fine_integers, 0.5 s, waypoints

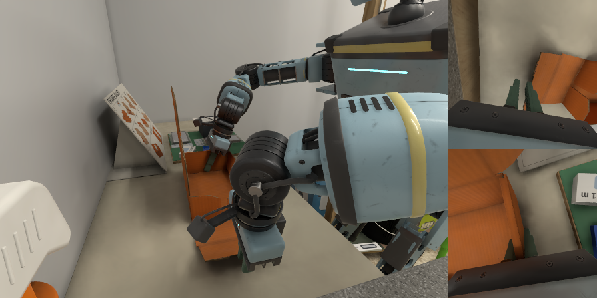R 551 -221 21, 40 -3 -91, -7 -100 0, 9. L 581 205 47, -1 -23 -97, -6 -97 23, 13. Base. Camera 704 481 377, -27 -89 -38, -96 30 -1
55066,-22126,2103,30562,-1032,6460,886,58069,20543,4738,29107,-917,-66,1326,0,0,0

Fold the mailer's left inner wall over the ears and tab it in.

55145,-22010,1718,30528,-984,6738,0,58077,20543,4700,29108,-906,-70,1407,1,8,6
